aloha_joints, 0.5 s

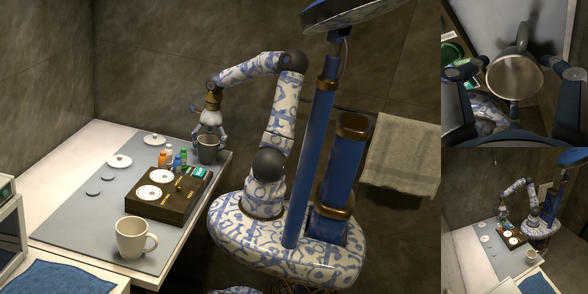R joints -79 -27 -108 119 -32 56 122, 336 -249 920, 0 0 -100, -71 -71 0, 95, tips 0 -55 147, 49 28 147, -48 28 146. Torso joints 472. Base. Camera -69 1313 1798, 19 -85 -48, -95 -28 11
[-1.370, -0.474, -1.887, 2.084, -0.551, 0.973, 2.134, 0.67, 0.000, -0.055, 0.147, 0.049, 0.028, 0.147, -0.048, 0.028, 0.146, 0.472, 0.000, 0.000, 0.000]

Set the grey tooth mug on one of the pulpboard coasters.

[-1.370, -0.474, -1.887, 2.084, -0.551, 0.973, 2.133, 0.48, 0.000, -0.042, 0.146, 0.025, 0.015, 0.143, -0.024, 0.014, 0.143, 0.472, 0.000, 0.000, 0.000]
